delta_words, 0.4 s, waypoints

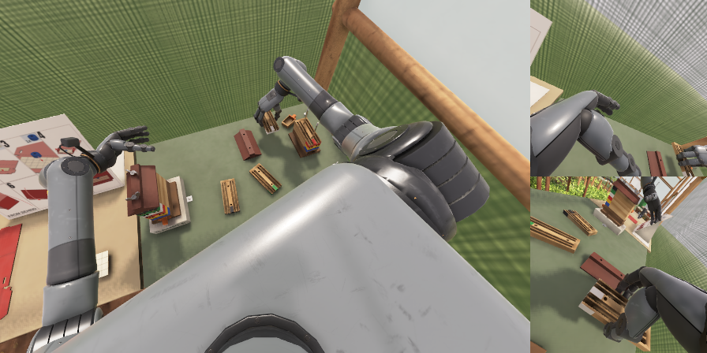R 16 619 565, 0 100 0, -94 0 -34, 53, tips 17 12 124, 27 81 125, 6 82 125, -13 41 58. L -392 481 357, 80 39 45, 56 -25 -79, 96, tips 17 13 122, 29 -106 123, 6 -107 125, -18 -107 121. Base. Camera 692, 0 91 42, 100 0 0

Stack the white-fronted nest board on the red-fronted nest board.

R right 47 up 87 near 23 tipaway 0 close 15t501514499i499493500m500494499r500500500 L right 0 B500500500
